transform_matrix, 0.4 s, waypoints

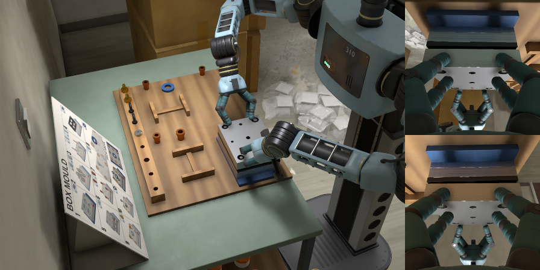R 387 -105 103, 5 59 -81, -100 10 1, 55, tips 19 -36 132, 19 35 131, -19 36 131, -19 -36 131. L 403 63 103, -6 -59 -81, 100 -10 -1, 56, tips 19 37 131, 19 -36 131, -19 -36 131, -19 36 131. Base. Camera 872 857 1037, -26 -68 -68, -92 38 -4
right matrix: -0.085 -0.995 0.050 0.387 -0.803 0.098 0.588 -0.105 -0.590 0.010 -0.807 0.103; gripper: 0.055; thumb: 0.019 -0.036 0.132; index: 0.019 0.035 0.131; middle: -0.019 0.036 0.131; ring: -0.019 -0.036 0.131
left matrix: 0.074 0.995 -0.064 0.403 0.805 -0.098 -0.586 0.063 -0.589 -0.008 -0.808 0.103; gripper: 0.056; thumb: 0.019 0.037 0.131; index: 0.019 -0.036 0.131; middle: -0.019 -0.036 0.131; ring: -0.019 0.036 0.131
base: 0.000 0.000 0.000

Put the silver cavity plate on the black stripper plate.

right matrix: -0.072 -0.996 0.053 0.386 -0.786 0.089 0.612 -0.094 -0.614 0.002 -0.789 0.099; gripper: 0.062; thumb: 0.015 -0.038 0.132; index: 0.019 0.040 0.132
left matrix: 0.080 0.994 -0.068 0.401 0.788 -0.105 -0.607 0.053 -0.611 -0.005 -0.792 0.098; gripper: 0.054; thumb: 0.016 0.035 0.131; index: 0.019 -0.035 0.132
